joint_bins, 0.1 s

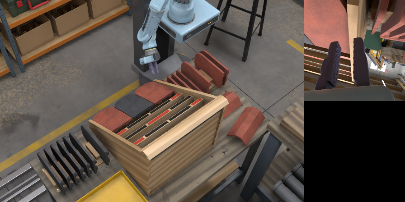R joints 58 44 -19 133 -41 -68 3, 301 -400 114, 72 -26 -65, -1 93 -37, 20. Torso joints 502. Base. Camera 1320 -1320 1723, -44 39 -81, 64 77 2

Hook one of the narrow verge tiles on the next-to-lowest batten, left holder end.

130 127 131 127 113 133 145 70 128 128 128 128
